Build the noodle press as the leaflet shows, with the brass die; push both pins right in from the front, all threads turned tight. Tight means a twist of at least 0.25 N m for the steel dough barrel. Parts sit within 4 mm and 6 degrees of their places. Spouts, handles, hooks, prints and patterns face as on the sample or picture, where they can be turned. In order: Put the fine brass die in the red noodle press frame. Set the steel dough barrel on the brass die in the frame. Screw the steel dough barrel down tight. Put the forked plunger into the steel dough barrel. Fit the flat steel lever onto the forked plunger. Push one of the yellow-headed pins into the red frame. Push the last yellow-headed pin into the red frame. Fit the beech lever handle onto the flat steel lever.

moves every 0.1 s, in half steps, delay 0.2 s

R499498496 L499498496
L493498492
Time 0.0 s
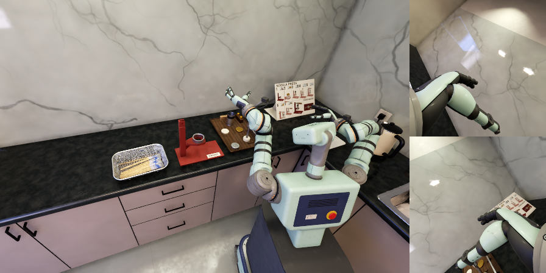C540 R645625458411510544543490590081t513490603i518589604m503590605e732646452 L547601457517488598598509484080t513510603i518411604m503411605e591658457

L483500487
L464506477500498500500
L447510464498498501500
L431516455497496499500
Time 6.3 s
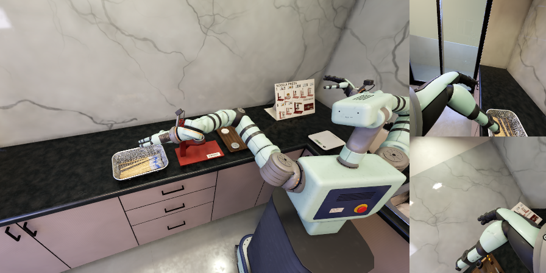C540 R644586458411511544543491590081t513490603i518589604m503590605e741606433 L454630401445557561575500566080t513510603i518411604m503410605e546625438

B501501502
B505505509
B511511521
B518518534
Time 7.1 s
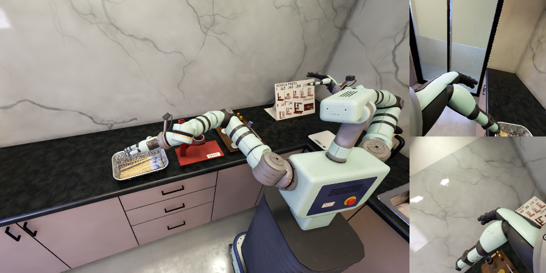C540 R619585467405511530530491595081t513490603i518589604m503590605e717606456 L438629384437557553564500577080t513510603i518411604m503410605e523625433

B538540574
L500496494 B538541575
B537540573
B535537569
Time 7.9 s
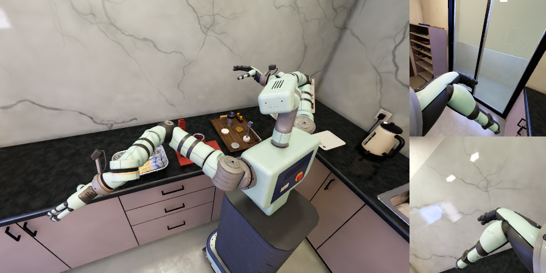C540 R534585471401511488487490599081t513490603i518589604m503590605e634605501 L405630320421557522527500596080t513510603i518411604m503410605e465625402

B510509518
hold
hold
hold
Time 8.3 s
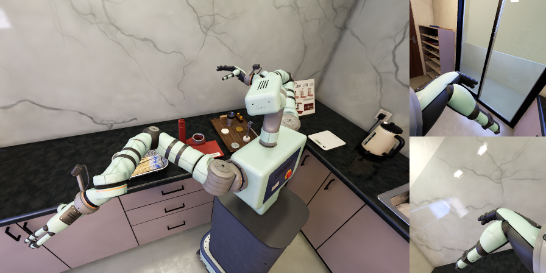C540 R526585469402511484483490598081t513490603i518589604m503590605e620605505 L404630312420557518522500598080t513510603i518411604m503410605e458624396

hold
hold
hold
hold
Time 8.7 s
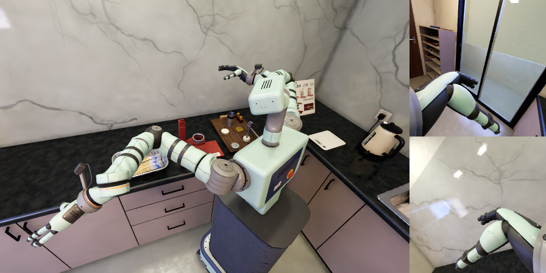C540 R526585469402510484483490598081t513490603i518589604m503590605e620605505 L404630313420557518522500597080t513510603i518411604m503410605e458625396

hold
hold
R506498500501504496500
R504500501502508487500
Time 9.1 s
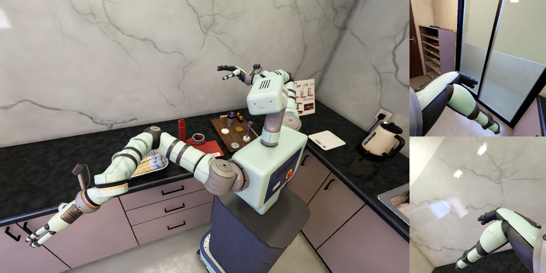C540 R526585469402510484483490598081t513490603i518589604m503590605e620605505 L404630313420557518522500597080t513510603i518411604m503410605e458625396

R505500502502514476500
R508502506501520468500
R512506510501526461500
R515512514501530455500
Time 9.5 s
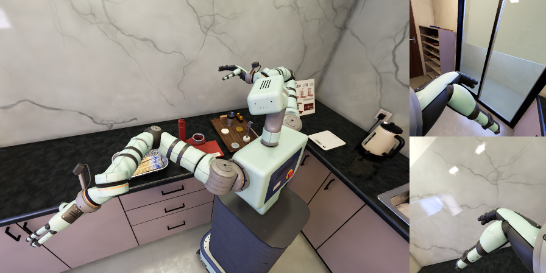C540 R528587471405530496494492599081t513490603i518589604m503590605e618598502 L404630313420557518522500597080t513510603i518411604m503410605e458625396

R518516519497532450500
R520522525495532451500
R524530532491532452500
R529538539488532453500e500464470
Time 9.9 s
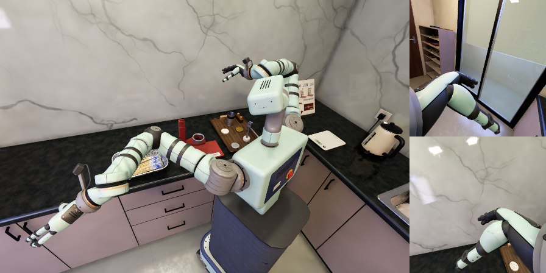C540 R532593477423562516515493599081t513490603i518589604m503590605e616586494 L404630312420557518522500598080t513510603i518411604m503410605e458625396

R531548546486530456500e503476478
R535558551485528459500e505484485
R539564554485526463500e508494493
R539568556486524467500
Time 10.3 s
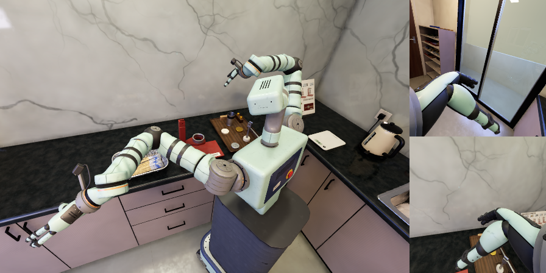C540 R538604486449583521532496595081t513490603i518589604m503590605e617581490 L404630313420557518522500597080t513510603i518411604m503410605e458625396

R540574558485522471500
R539574556487518475500
R539576554488514479500
R538578552488514483500
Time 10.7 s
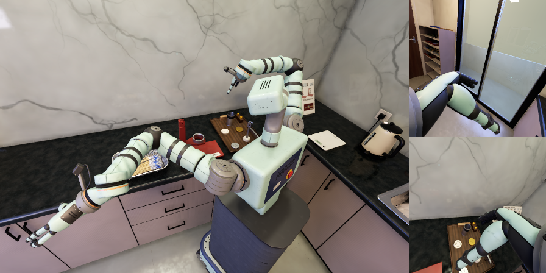C540 R547620499472594518546497589081t513490603i518589604m503590605e619584492 L404630313420557518522500597080t513510603i518411604m503410605e458625396

R537580550491512486500
R537580550492510488500
R537582549492510490500
R537582549492508490500
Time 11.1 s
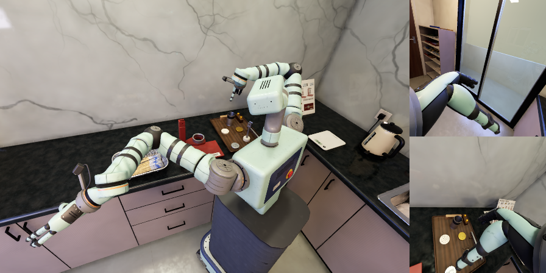C540 R556641511486598511555499584081t513490603i518589604m503590605e622592497 L404630313420557518522500597080t513510603i518411604m503410605e458625396

R536582547493508492500 L502498499
R533584545495506493500
R533586545495506493500
R533584544495506493500
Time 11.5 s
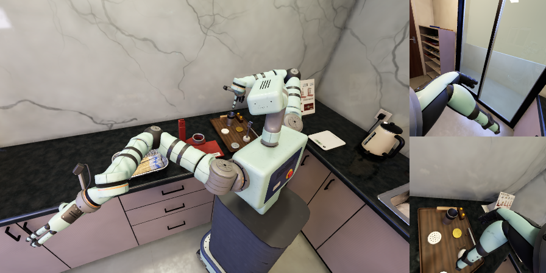C540 R563660522492600506559499581081t513490603i518589604m503590605e625601502 L404630313420557518522500597080t513510603i518411604m503410605e458625396

R533584544496504495500
R533586544497504497500
R532588542497504497500
R531586540497504497500
